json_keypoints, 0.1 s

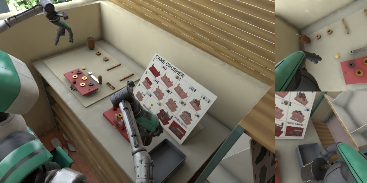R 460 -297 191, 0 0 -100, 60 -80 0, 48, tips 15 14 124, 24 77 125, 6 78 125, -10 43 56, -22 42 51. L 564 418 248, -27 -6 -96, -94 -21 27, 96, tips 15 12 123, 24 -105 124, 7 -106 125, -10 -40 66, -21 -39 59. Base. Camera 47 -529 846, 59 43 -68, 66 -75 9
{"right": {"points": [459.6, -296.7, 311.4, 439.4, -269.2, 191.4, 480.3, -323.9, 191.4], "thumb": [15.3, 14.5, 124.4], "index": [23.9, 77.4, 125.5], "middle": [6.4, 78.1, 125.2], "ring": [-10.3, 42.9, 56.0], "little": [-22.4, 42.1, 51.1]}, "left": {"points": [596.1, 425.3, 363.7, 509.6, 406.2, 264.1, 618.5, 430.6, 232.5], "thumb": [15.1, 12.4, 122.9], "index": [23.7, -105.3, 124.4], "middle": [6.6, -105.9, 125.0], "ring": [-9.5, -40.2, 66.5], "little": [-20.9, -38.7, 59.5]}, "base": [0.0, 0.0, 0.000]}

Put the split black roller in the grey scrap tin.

{"right": {"points": [445.6, -337.1, 298.0, 432.9, -314.2, 177.9, 457.1, -362.1, 178.2], "thumb": [16.9, 41.4, 118.5], "index": [22.0, 62.8, 123.4], "middle": [6.3, 65.5, 122.1], "ring": [-10.7, 42.4, 55.7], "little": [-22.0, 42.2, 51.1]}, "left": {"points": [595.7, 425.4, 363.8, 509.6, 406.4, 264.1, 618.0, 430.7, 232.7], "thumb": [14.3, 12.2, 123.1], "index": [23.6, -105.6, 124.7], "middle": [6.7, -106.1, 125.0], "ring": [-9.6, -39.7, 66.9], "little": [-20.6, -38.8, 60.1]}}
